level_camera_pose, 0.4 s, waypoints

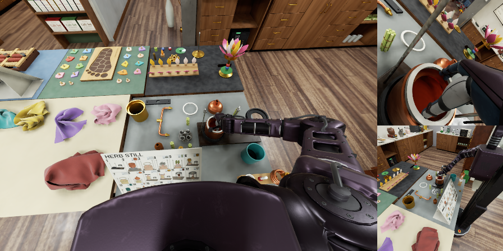R 163 640 354, 5 100 3, -7 -2 100, 71, tips 14 4 107, 20 87 105, 5 86 106, -8 34 56, -18 32 50. Base. Camera 776, 0 88 48, 100 0 0
R541660339505600503493498600071t500500500i500500500m500500500r500500500l500500500 B500500500

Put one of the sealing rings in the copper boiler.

R541661338505600502493499600081t500458479i501518490m499533486
